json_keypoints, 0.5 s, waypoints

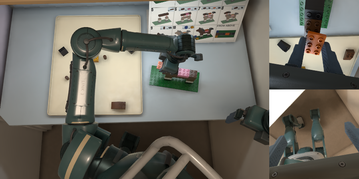R 316 -169 376, 0 0 -100, 0 -100 0, 110. L 471 135 159, -3 21 -98, -98 -17 -1, 31. Base. Camera 112 84 1028, 24 12 -96, 45 -89 0
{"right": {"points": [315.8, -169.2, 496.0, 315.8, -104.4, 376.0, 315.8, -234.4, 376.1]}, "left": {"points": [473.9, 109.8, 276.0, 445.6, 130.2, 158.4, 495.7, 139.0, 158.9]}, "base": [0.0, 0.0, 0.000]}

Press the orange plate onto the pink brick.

{"right": {"points": [315.6, -169.3, 496.2, 315.6, -104.3, 376.2, 315.6, -234.3, 376.2]}, "left": {"points": [509.9, 23.2, 266.3, 484.9, 40.2, 148.5, 522.6, 52.0, 148.8]}, "base": [0.0, -0.1, 0.000]}
